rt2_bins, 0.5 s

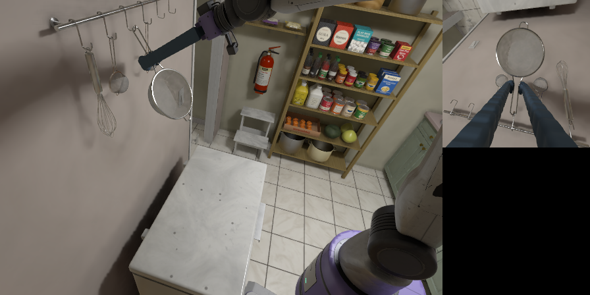R 908 -79 795, 82 -6 -57, 1 100 -9, 21. Camera 376 520 1112, 28 -70 -66, -88 -46 12

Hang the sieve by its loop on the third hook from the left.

0 145 129 119 127 89 126 255
